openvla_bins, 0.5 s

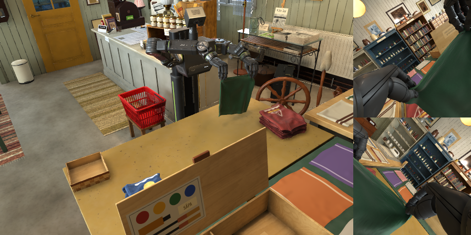R 256 -214 1431, 22 95 21, 63 3 -78, 0, tips 13 35 104, 18 43 106, 4 42 105, -11 39 102, -23 39 92. L 428 -239 1535, 11 99 8, -33 -3 94, 0, tips 11 -33 105, 18 -43 106, 3 -42 107, -10 -38 102, -23 -39 92. Base. Camera 888, -8 -85 -52

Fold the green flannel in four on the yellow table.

123 136 132 127 116 122 0 128 128 128 128 128 128 128 128 128 128 128 128 128 128 128 124 120 124 147 149 118 0 128 128 128 128 128 128 128 128 128 128 128 128 128 128 128 128 128 128
